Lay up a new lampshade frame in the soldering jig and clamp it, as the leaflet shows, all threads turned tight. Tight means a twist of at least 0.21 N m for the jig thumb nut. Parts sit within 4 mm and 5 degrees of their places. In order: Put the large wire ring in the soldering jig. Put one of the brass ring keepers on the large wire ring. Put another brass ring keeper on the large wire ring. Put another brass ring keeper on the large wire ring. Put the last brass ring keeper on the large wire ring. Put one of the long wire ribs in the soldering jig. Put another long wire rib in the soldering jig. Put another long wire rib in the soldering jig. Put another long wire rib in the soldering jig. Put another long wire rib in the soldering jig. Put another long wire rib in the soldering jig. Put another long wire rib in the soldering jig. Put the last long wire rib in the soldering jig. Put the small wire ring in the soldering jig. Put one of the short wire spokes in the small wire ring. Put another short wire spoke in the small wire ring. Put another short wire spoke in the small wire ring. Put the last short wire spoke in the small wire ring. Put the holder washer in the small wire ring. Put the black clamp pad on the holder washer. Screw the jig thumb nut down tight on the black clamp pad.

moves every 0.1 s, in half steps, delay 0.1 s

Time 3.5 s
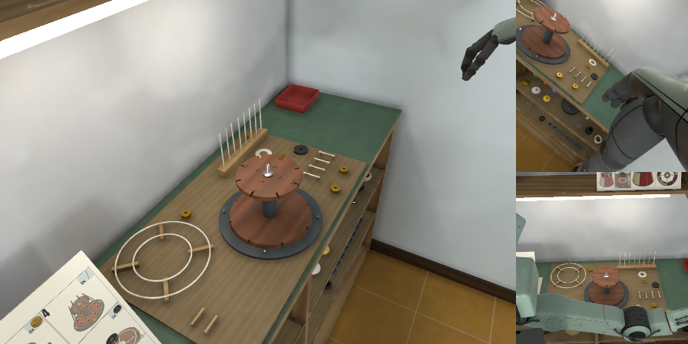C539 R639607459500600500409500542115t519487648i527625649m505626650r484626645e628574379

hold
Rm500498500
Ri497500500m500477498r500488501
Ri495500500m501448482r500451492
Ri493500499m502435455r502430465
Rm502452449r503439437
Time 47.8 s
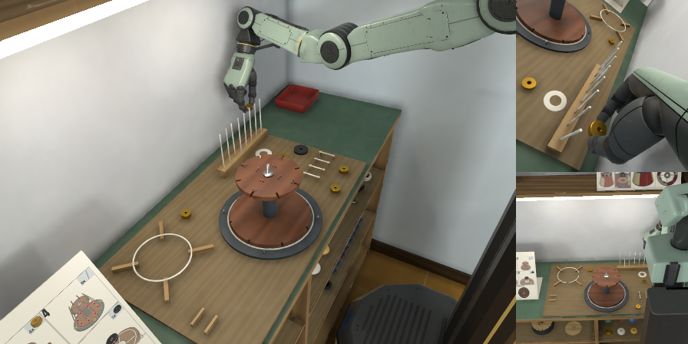C539 R486656532510599510446514417011t520536648i521578650m508554576r487552568e551595493

R500456500e500456502
R500456500e500456502
R500456500e500456500
R500456500e500456500
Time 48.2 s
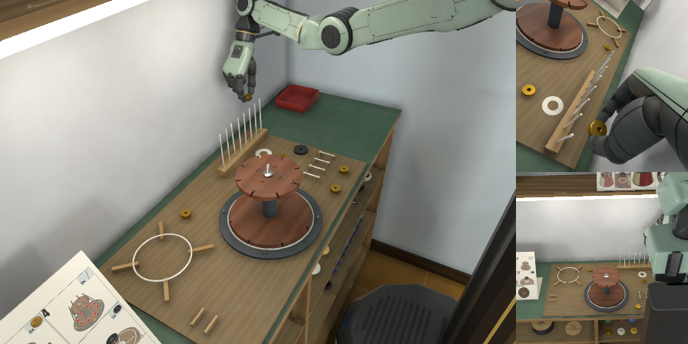C539 R486647532510599510446514417011t520536648i521578650m508554576r487552568e551585493

R500456500e500456500
R500462500e500456500
R500472500e500460500
R500484500e500474500
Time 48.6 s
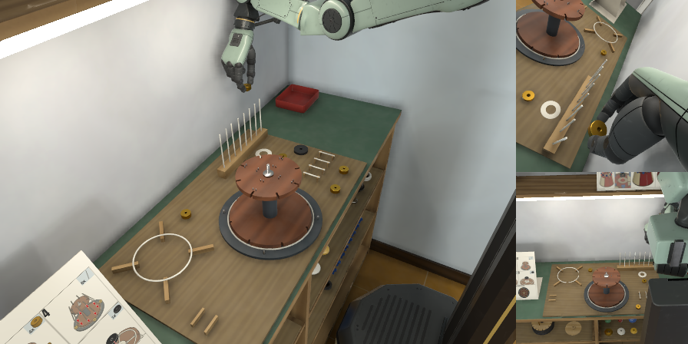C539 R486639532510599510446514417011t520536648i521578650m508554576r487552568e551576493

hold
hold
R500498500
hold
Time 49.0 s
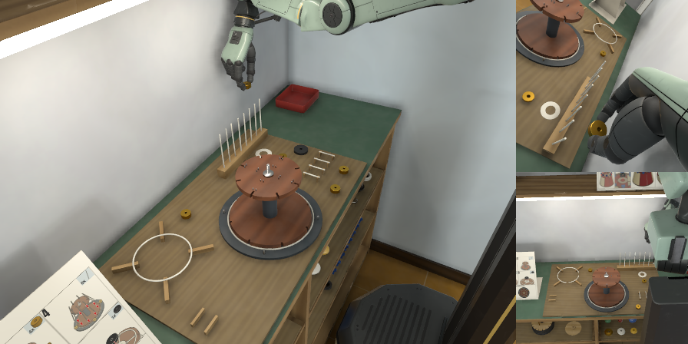C539 R486638532510599510446514417011t520536648i521578650m508554576r487552568e551575493

hold
R502500477498504500500
R505504455498506500500
R506510441498506500500
R504512427498506500500
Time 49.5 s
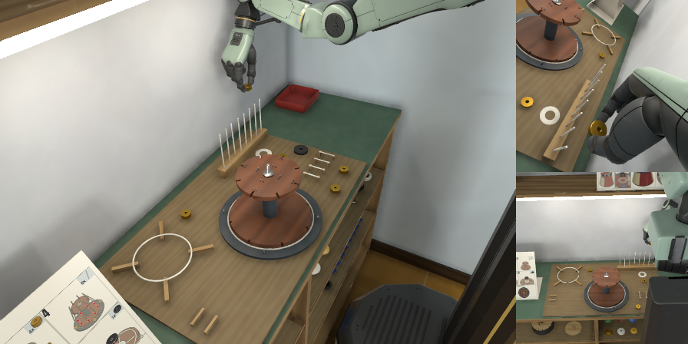C539 R487639526510599509444513418011t520536648i521578650m508554576r487552568e555586487

R502516415498506500500
R497520406
R492524403498502499500
R486528402497500497500
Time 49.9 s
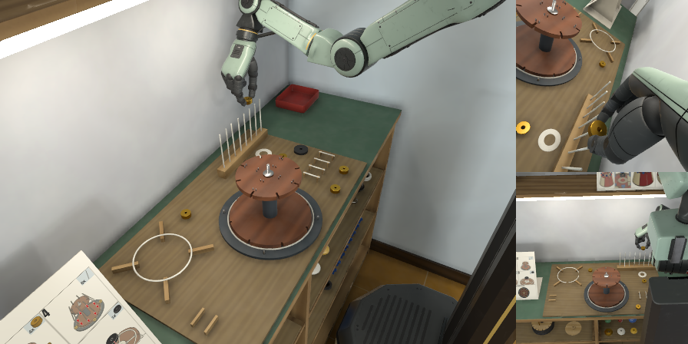C539 R486643507510599508441513420011t520536648i521578650m508554576r487552568e559601473

R483530405499498496500
R479534406500494498500
R477536407498492499500
R475536407498488499500
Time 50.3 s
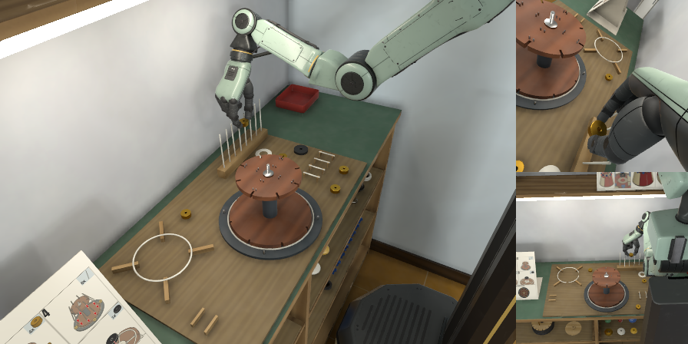C539 R482650486512599508443514419011t520536648i521578650m508554576r487552568e559607462

R473536410500486498500
R474540412500484498500
R474540412500482500500
R472542412500478502500
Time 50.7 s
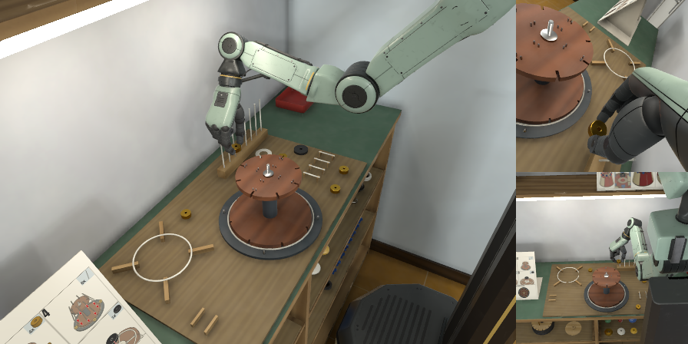C539 R477659466513599509453514413011t520536648i521578650m508554576r487552568e556609453

R472542412500476502500
R474544414499474502500
R479546415499472502500
R484546428499476504500
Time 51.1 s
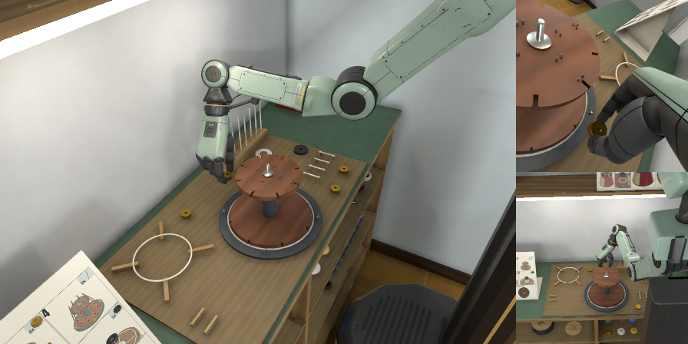C539 R471669447510599512471514406011t520536648i521578650m508554576r487552568e550606445

R489546447499482504500
R495544472499490504500
R498538492499496502500
R500522500
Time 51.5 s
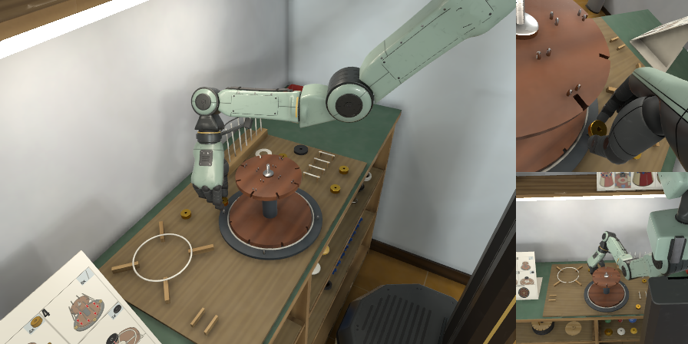C539 R468679437507599513482514403011t520536648i521578650m508554576r487552568e547605442

hold
hold
Rt502509498i501490497
hold
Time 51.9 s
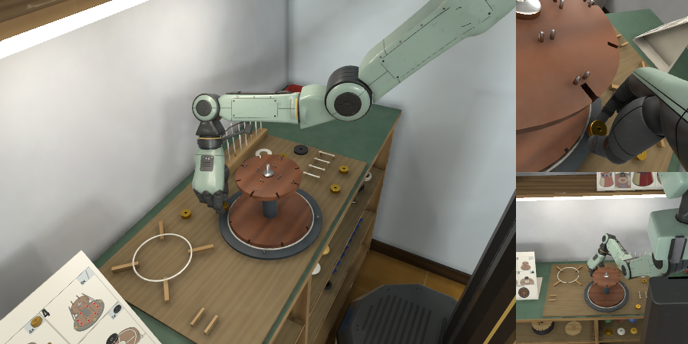C539 R468681437507599513482514403011t520536648i521578650m508554576r487552568e547605442

R500502502499500504500
R500504502499500511500
R504506501499500511500
R504510499500500506500
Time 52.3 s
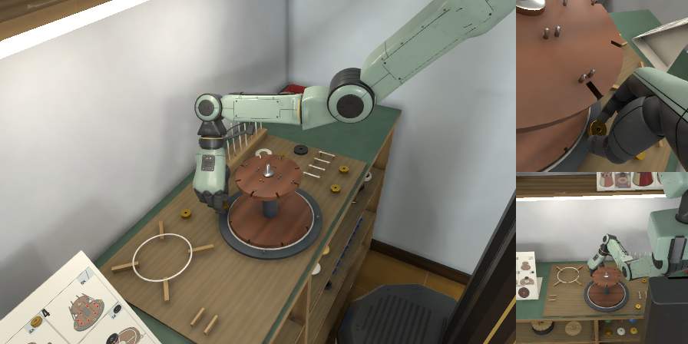C539 R468681437502599512481512403011t521535649i521578649m508554576r487552568e551608442

R500514500
R500518500500500502500
R500514500
hold
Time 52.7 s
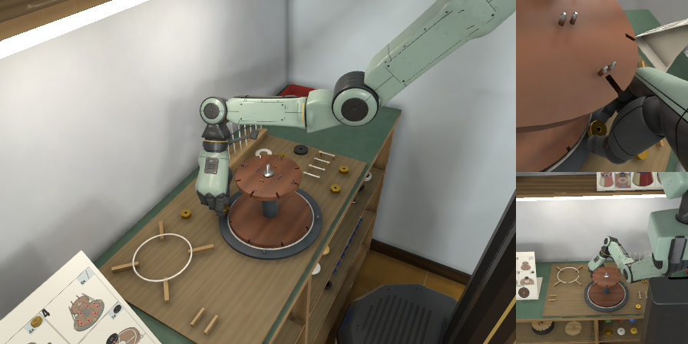C539 R468685437500599512481512403011t521535649i521578649m508554576r487552568e552608442

R500500500
hold
hold
Rt500505499i501495499
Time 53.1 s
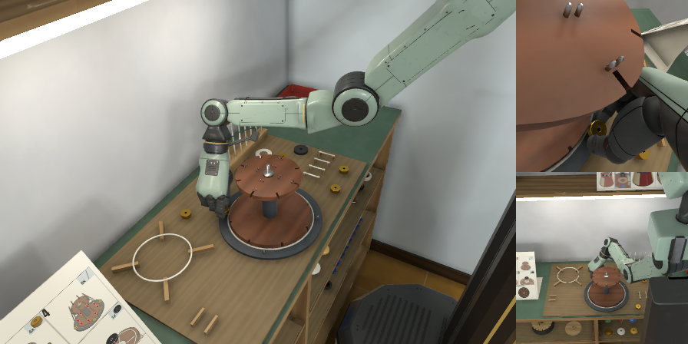C539 R468685437499599512481512403011t521535649i521578649m508554576r487552568e551608442

Rt500501500i500499500
Rt500499500i500501500
hold
Rt500499500i500501500
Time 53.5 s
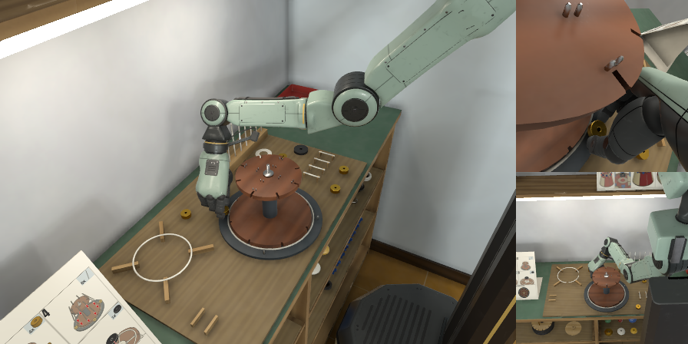C539 R468685437499599512481512403013t521534649i520579650m508554576r487552568e552608442

Rt500499500
Rt500495500i499504500
Rt500490500i499509500m500499506r500498505
Rt499488500i499512500m500498509r500499506
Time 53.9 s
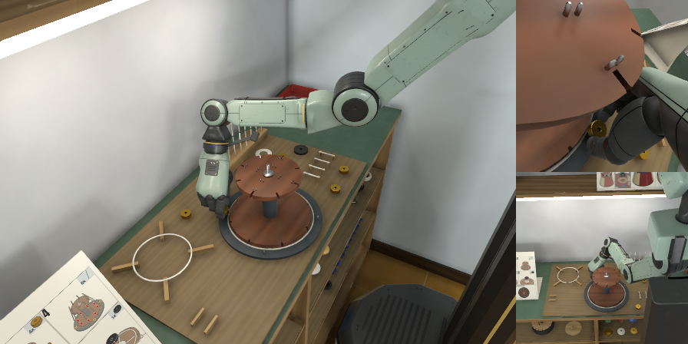C539 R468685437499599512481512403017t520531649i520582650m508554576r487552568e552608442

Ri499512500m500498509r500499506
Ri500509500m500500507r500499506
Ri500507500m499501505r500498505
Rr500498505
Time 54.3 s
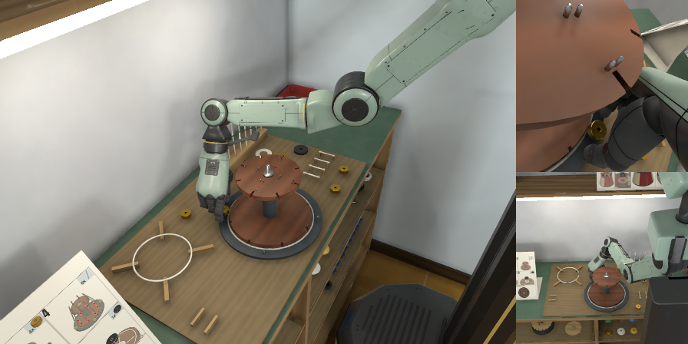C539 R468685437499599512481511403033t520521649i519593649m508552587r487550576e552608442

hold
Ri500502501
hold
R500492500i500501501
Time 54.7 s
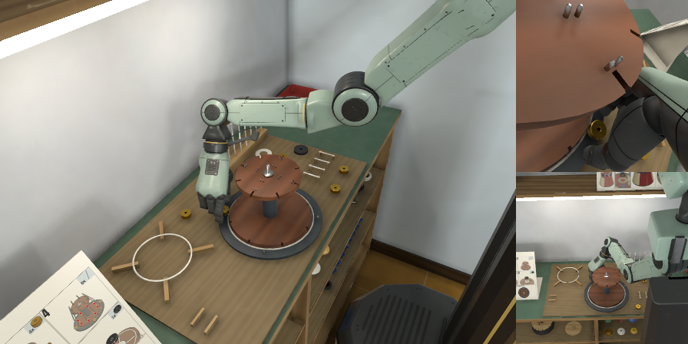C539 R468685437499599512481511403034t519520649i519595650m507553589r487548580e552608442

R500476500
R499458513498500500500i500497500
R500448541496504499500i500495500
R505452571493506498500
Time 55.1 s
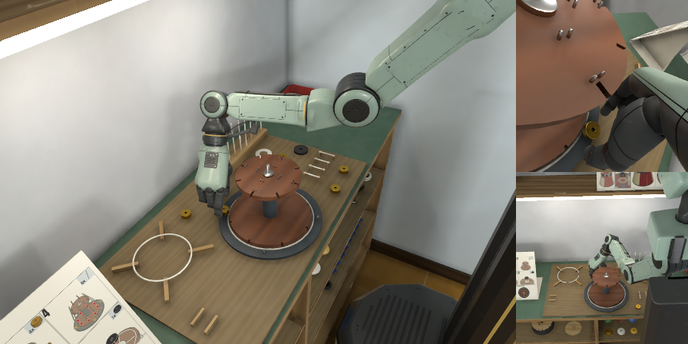C539 R468677441499599510480510403034t519520649i520594650m507553589r487548580e552608444

R517470593491508498500
R531488599492508500500
R546498594494508501500
R561502582495508503500
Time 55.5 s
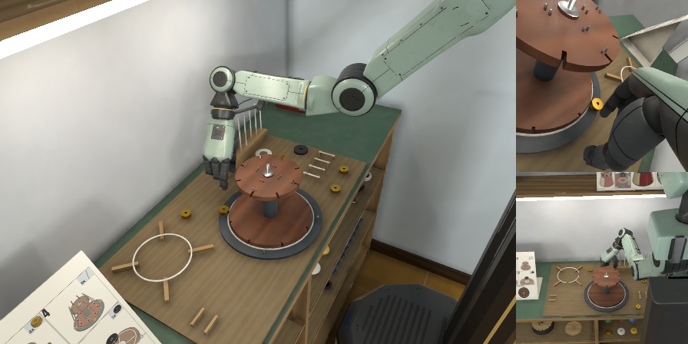C539 R475673461499600504474504404033t519520649i520592651m507552589r487548580e556608454

R578508567497506505500
R590512554500504506500
R597514536500504508500
R601512518500504508500
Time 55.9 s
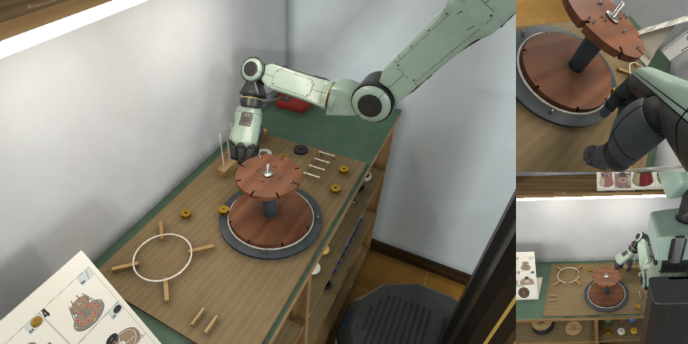C539 R493675473493600502470500405033t519520649i520592651m507552589r487548580e573618455

R606512503501502506500
R605510490503500505500
R604508480503500505500
R602508473501500506500
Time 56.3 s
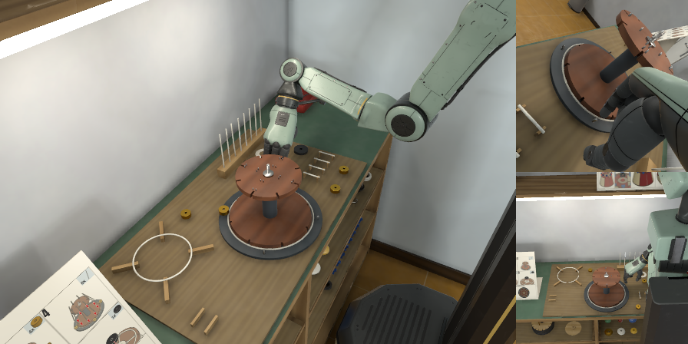C539 R516676472487599504469500405033t519520649i520592651m507552589r487548580e593627445

R601506467501500506500
R599504461503498505500
R598502455503498505500
R587504454
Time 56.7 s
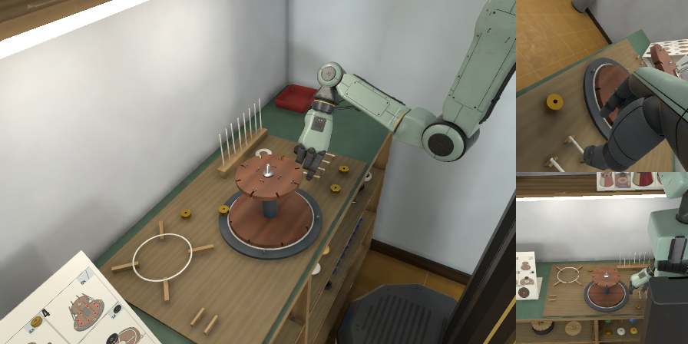C539 R538677464481598506469500405033t519520649i520592651m507552589r487548580e612631430

R572510457500500502500
R550520469
R523530484
R505530497
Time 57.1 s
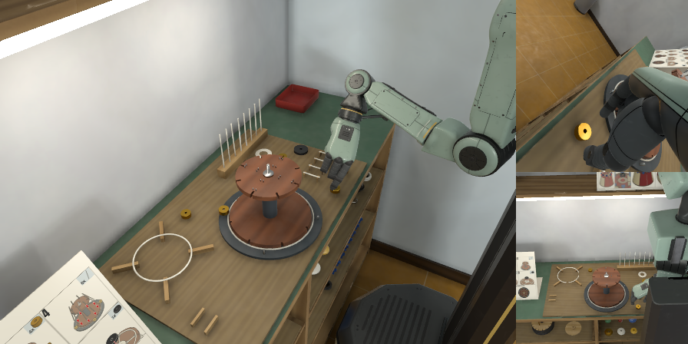C539 R549681458480598506469500405033t519520649i520592651m507552589r487548580e620631419

R500518500500498500500
hold
hold
R500508498t500501500i500497499
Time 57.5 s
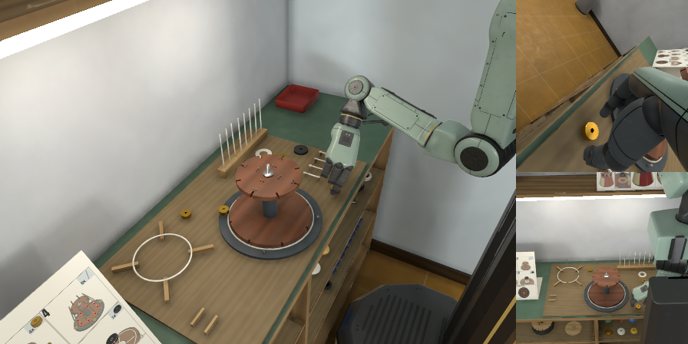C539 R549683458480598506470500405033t519520649i520592651m507552589r487548580e620631419

R500520498502502500500t500504500i500493499
R500524500t500508500i500491500
R500522500t500510500i501489500
R500512500t500511500i501490500
